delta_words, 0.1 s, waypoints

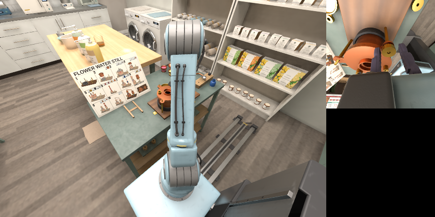R 98 505 625, -1 100 0, 91 1 -41, 37. Base. Camera 643, 0 75 66, 100 0 0

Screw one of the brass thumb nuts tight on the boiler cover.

R left 1 down 1 near 8 ccw 26
